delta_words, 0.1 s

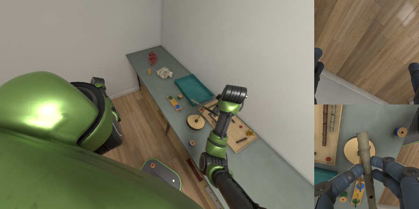R 364 575 335, -6 100 -4, -67 -7 -74, 9, tips 0 -12 145, 12 13 146, -12 14 147. L -485 783 525, 0 100 0, -53 0 -85, 126, tips 0 75 145, 12 -74 147, -12 -74 147. Base. Camera 856, 0 83 56, 100 0 0

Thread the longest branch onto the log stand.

R right 9 down 4 away 12 close 9t500515493i500489495m500487495 L right 0 tipaway 0 B500500500
